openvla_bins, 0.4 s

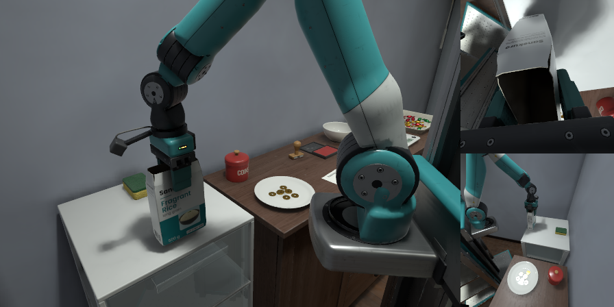R -116 52 619, 2 91 42, -61 -32 72, 48. Camera 1343, -2 -91 -42

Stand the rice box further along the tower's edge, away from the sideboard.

124 144 131 128 128 128 119
